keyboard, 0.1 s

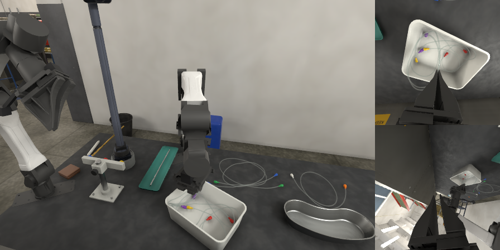R -316 228 407, 61 65 -45, 6 53 85, 11. L 39 469 449, 0 100 -9, 88 -4 -47, 2. Camera 602, 0 49 87, 100 0 0

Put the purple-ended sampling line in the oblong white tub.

L> d11 f11 s5 q3 x2
